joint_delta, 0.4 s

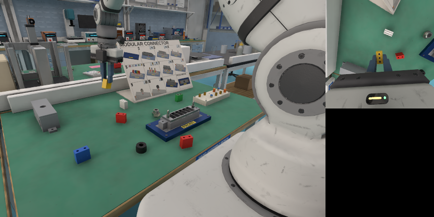R joints 3 43 85 5 49 53, 686 -21 144, 5 6 -100, -86 -50 -8, 17. Torso joints 529. Base. Camera 26 275 346, 67 -61 -42, -66 -75 4

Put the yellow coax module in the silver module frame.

R541459579481509734483 B500500500
